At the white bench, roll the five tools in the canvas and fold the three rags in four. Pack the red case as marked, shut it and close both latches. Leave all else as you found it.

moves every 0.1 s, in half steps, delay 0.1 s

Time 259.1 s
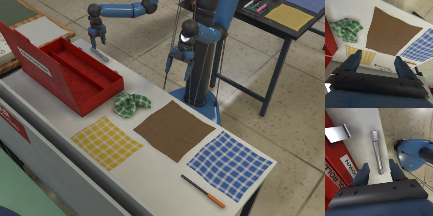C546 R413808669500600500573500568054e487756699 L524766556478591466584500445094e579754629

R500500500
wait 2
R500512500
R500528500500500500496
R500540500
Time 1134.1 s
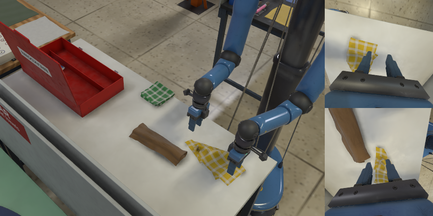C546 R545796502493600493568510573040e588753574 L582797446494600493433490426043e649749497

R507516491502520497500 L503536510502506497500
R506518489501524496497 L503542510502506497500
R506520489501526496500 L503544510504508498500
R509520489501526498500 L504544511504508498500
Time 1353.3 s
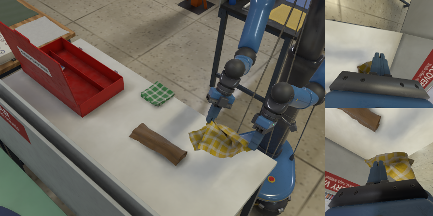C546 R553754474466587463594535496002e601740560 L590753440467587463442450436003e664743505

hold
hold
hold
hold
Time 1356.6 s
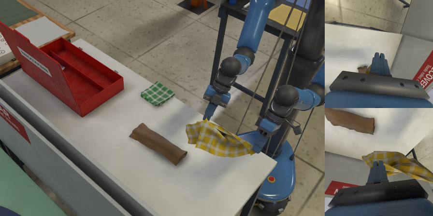C546 R550754476467587463592522469003e600741562 L593753438467587463441451436003e665743504

hold
hold
hold
R503506505503498500500 L497498510
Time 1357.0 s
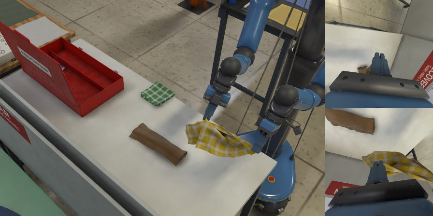C546 R550754476467587463592522469003e600741562 L593753438467587463441451436003e665743504

R505514509 L492496519
R504520514503496500500 L488496528499500502500
R506522515504496501500 L484496536
R508524516506496499500 L482494539
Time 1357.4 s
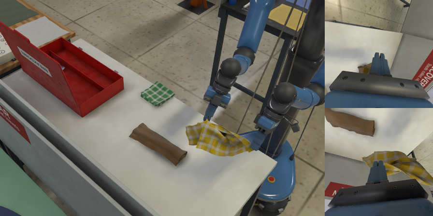C546 R551757478467587464593523471002e600742564 L591753441466587463442450436003e665743505

R508524516504494498500 L483494537499500502500
R506524515504494498500 L484496536
R508524516506496499500 L483496537499500502500
R507522513504496501500 L484494536
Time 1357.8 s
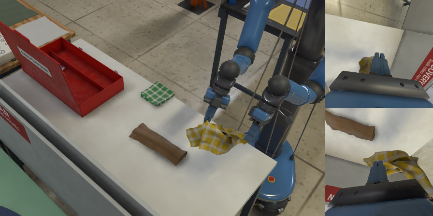C546 R552763481470589466594523476002e602744567 L588752450466586462442449436003e664744509

R507520513503496500500 L486494530
R506516512503496500500 L490496525499500502500
R504512508 L492496519
R502506504 L496498512
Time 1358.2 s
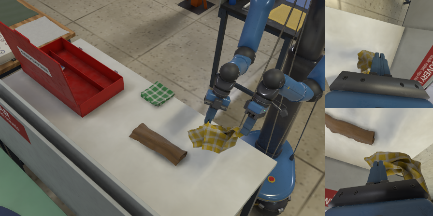C546 R554767484470590468595524479002e603746570 L584751456465585461443448437003e663745512

R502500501501500498500
hold
R500500500
L500500500
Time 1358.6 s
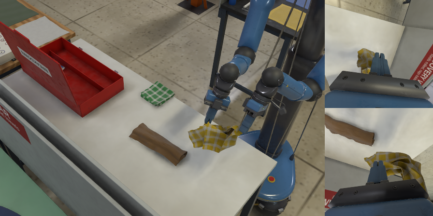C546 R554768485471590468595523480002e603746570 L584750458465585461443448437003e663745513

hold
R500498500500500500531
hold
hold
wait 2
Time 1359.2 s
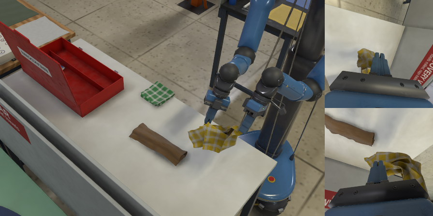C546 R554768485471590468595523480002e603746570 L584751458465585461443448437003e663745513

hold
hold
hold
hold
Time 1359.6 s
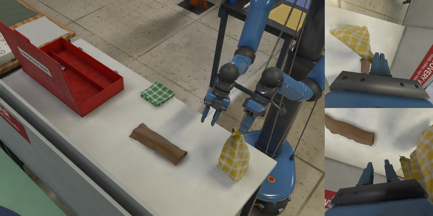C546 R554768485471590468595523480033e603746570 L584751458465585461443448437003e663745513

hold
hold
hold
hold
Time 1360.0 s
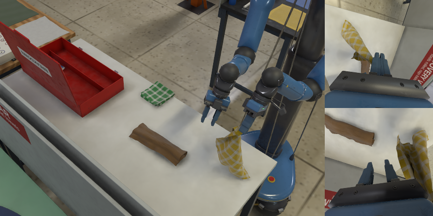C546 R554768485471590468595523480033e603746570 L584751458465585461443448437003e663745513

hold
hold
R499502514500494503500
R496502530503490505503
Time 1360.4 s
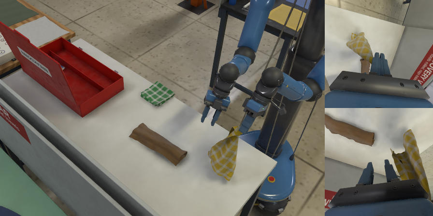C546 R554768485471590468595523480033e603746570 L584751458465585461443448437003e663745513

R495504542505486507500
R493504548505482507504
R493506551506482505500
R498510547505482504500
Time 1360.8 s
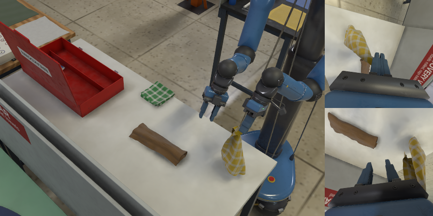C546 R553769493471590468596528491037e605749576 L584751458465585461443448437003e663745513

R511522537501482498500
R524534527501482493500
R530538524500484490500
R531536522497484490500
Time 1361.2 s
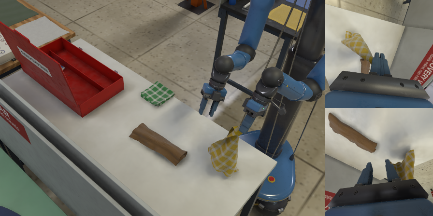C546 R555774502476591466596527505037e607752585 L584751458465585461443448437003e663745513

R531534522497484490500
R527532521499486492500
R521526519501490493500
R517520514499492494500
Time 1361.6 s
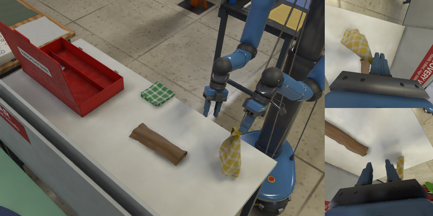C546 R561782507487592462597520516037e611754592 L584751458465585461443448437003e663745513

R509510505
hold
R500500500
hold
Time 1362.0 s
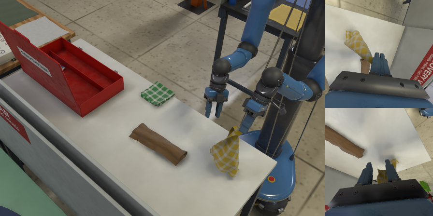C546 R564784508491592462596518520037e612754594 L584751458465585461443448437003e663745513

hold
hold
hold
hold
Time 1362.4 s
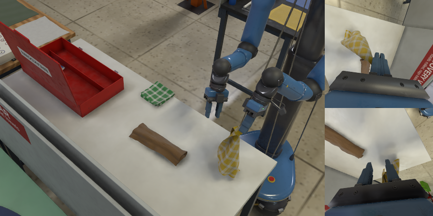C546 R564784508491592462596518519037e612754594 L584751458465585461443448437003e663745513

hold
hold
hold
hold
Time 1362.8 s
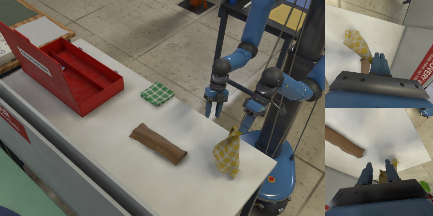C546 R564784508491592462596518519037e612754594 L584751458465585461443448437003e663745513

hold
hold
hold
hold
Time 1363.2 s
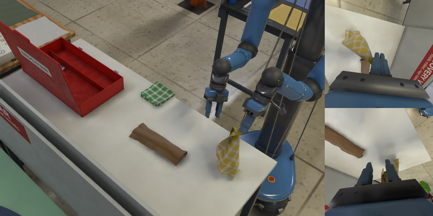C546 R564784508491592462596518519037e612754594 L584751458465585461443448437003e663745513

hold
hold
hold
hold
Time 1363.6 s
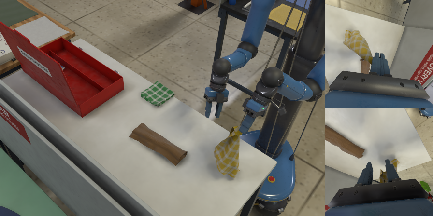C546 R564784508491592462596518519037e612754594 L584751458465585461443448437003e663745513

hold
hold
hold
hold
